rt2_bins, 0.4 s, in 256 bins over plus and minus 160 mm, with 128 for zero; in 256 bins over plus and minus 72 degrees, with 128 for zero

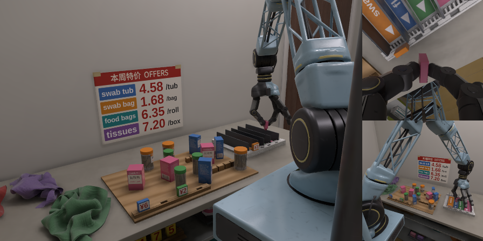R 514 -431 154, -9 1 -100, -64 -76 5, 5, tips 0 -14 175, 30 108 170, 0 14 177, -30 95 177. Camera -156 552 499, 76 -58 -28, -61 -79 -4

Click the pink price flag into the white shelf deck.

0 130 65 113 122 127 56 255 128 128 128 128 128 128 128 128 128 128 128 128
